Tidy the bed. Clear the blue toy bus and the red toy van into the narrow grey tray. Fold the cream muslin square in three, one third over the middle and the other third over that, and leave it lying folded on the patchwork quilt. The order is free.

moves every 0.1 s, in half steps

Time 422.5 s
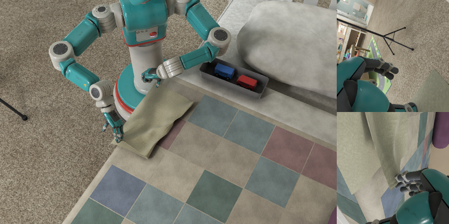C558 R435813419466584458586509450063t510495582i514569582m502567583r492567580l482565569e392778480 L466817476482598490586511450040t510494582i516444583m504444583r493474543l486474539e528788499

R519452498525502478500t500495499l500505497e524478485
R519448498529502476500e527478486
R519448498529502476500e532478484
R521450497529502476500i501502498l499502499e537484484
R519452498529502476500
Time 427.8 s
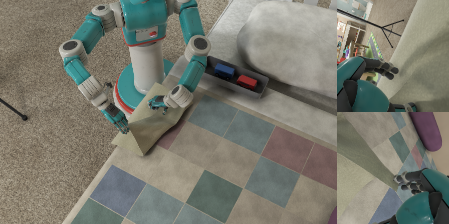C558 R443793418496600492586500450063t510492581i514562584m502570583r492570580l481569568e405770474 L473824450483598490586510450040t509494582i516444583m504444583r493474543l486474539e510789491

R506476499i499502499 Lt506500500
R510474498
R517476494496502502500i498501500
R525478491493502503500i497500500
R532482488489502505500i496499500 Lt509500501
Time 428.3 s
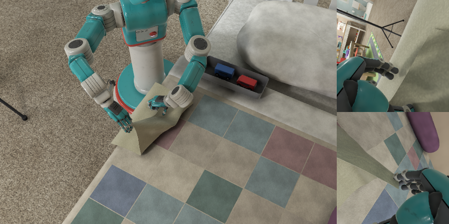C558 R447788416494599490586500450063t510492581i516563583m502570583r492570580l481569568e411767473 L473824450483598489586510450040t506494581i516444583m504444583r493474543l486474539e510789491

R537486486487500506500 Lt510499501
R538486483485500507500 Lt512499501
R537486484485502507500i495500500 Lt513498501
R531488486487502506500 Lt514497501
R523490492491502504500 Lt515496501
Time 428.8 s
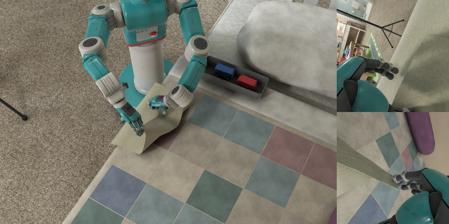C558 R456785410487597480587501450062t510492581i515560584m502570583r492570580l481569568e424765472 L473824450483598489586510450043t505497582i516444583m504444583r493474543l486474539e510789491

R513492499i494502499 Lt517494501
Ri494503499 Lt518493500
Ri494504499 Lt518492500
Ri494505498 Lt519492499
Ri494505498 Lt518492499
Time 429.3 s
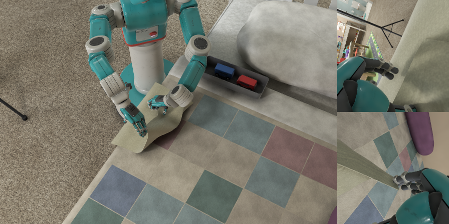C558 R458784409486597479586501450063t510492581i513561584m502570583r492570580l481569568e428764472 L473824450483598489586509450041t511495582i516444583m504444583r493474543l486474539e510788491

hold
Ri497504499 Lt512494499
Lt511494499
Ri498503499
Lt510494500
Ri499502499
Ri499502500 Lt509494500
hold
Ri498501500 Lt508494499
hold
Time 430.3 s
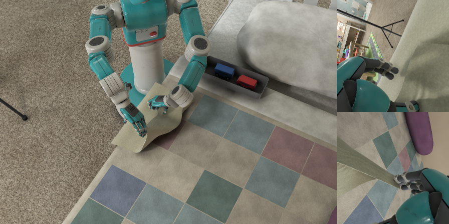C558 R458784409486597478586501450063t510492581i513563584m502570583r492570580l481569568e428764472 L473824450483598489586510450040t512494582i516444583m504444583r493474543l486474539e510789491

R497498508499500498500
R498494516505500491500 Lt507494500
R501488526512500482500
R500484535519498474500 Lt506494500
R499480538522498471500i499502499
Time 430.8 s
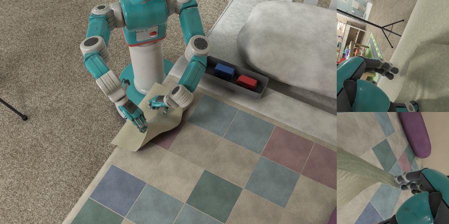C558 R459782413497599486587495450063t510492581i512562584m502570583r492570580l481569568e423764472 L473824450483598489586510450040t512494582i516444583m504444583r493474543l486474539e510789491

R502480539524498470500
R502480539524496470500 Lt505495500
R500480535521498473500i500502500
R499478527517498479500
R498476516i500501500 Lt504495500
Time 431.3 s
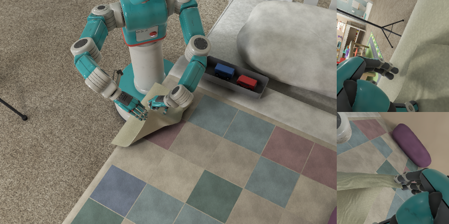C558 R460777421522598505585484450063t510492581i513562584m502570583r492570580l481569568e416766472 L473824450483598489586510450040t512494582i516444583m504444583r493474543l486474539e510789491

R497476508503500497500i500502500 L501506506
R497478503
R497482503
R498486505i499506498 Lt507499501
Ri499508498 Lt509500501
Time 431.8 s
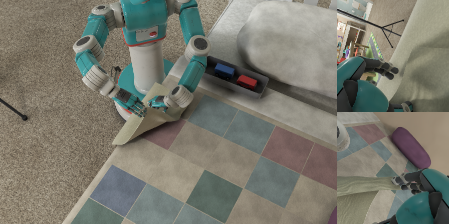C558 R459774422522597507585484450061t510492581i514558584m502570583r492570580l481569568e419763472 L473824450483598489586510450037t506491581i516444583m504444583r493474543l486474539e510789491

Ri499509498 Lt510500501
Ri498509498 Lt512500501
Ri498509498 Lt512500501
Lt513500501
Ri498508497
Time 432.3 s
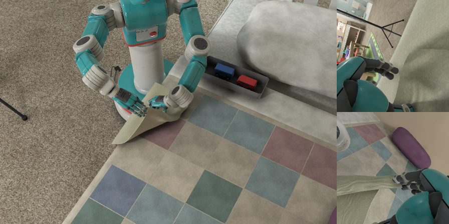C558 R459774422522597507585484450063t510492581i514562584m502570583r492570580l481569568e419763472 L473824450483598489586510450039t506493582i516444583m504444583r493474543l486474539e510789491

Ri498508497
Lt514500500
Ri497508498
Ri497507498 Lt515500500
Ri497506498
Lt515499500
Ri498506498
Ri498506498 Lt516499500
Ri498505499
hold
Ri498505499
Lt516498500
hold
hold
Lt517498500
Ri498507498
Lt517497500
hold
Ri498508498
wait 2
Lt517496499
